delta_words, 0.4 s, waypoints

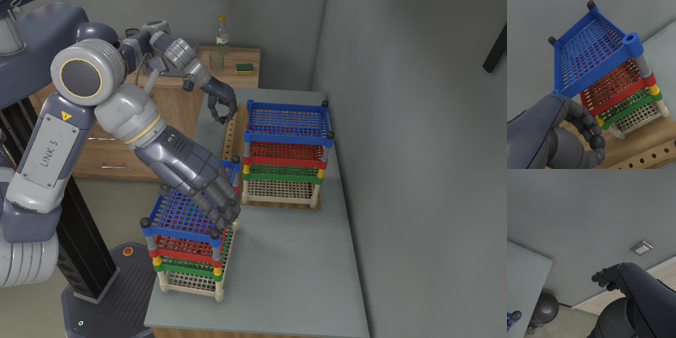R -71 420 348, 0 100 0, 95 0 -30, 96, tips 15 -12 123, 21 106 124, 4 106 125, -13 107 122, -28 104 102. L -73 672 902, 0 100 1, -100 0 -4, 14, tips 15 -30 125, 24 -60 126, 6 -59 126, -10 -43 56, -22 -42 51. Base. Camera 945, 3 71 71, 100 -4 0

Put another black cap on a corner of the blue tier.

R right 0 tipaway 0 L right 46 up 79 near 76 cw 3 close 14t501491498i499504499m500506497r500501500l500500500 B500500500
